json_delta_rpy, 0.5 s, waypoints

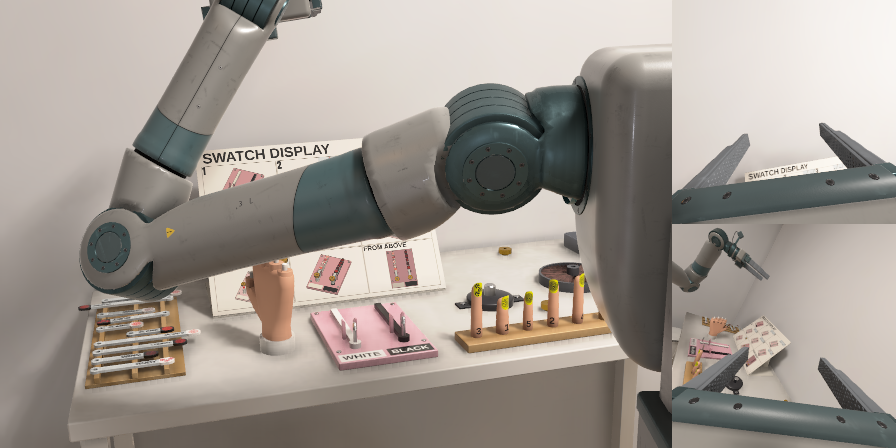R 546 -80 342, 35 94 -7, 87 -29 40, 128. L 491 540 496, 99 13 -8, 14 -98 11, 128. Camera -738 311 498, 96 11 -26, 10 -99 -4

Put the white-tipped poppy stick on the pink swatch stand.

{"right": {"position": {"x": -0.2, "y": 0.6, "z": 0.1}, "rotation": {"roll": 0.1, "pitch": -0.1, "yaw": 0.0}}, "left": {"position": {"x": 65.6, "y": -9.7, "z": -88.6}, "rotation": {"roll": -18.1, "pitch": 21.5, "yaw": -2.9}}}
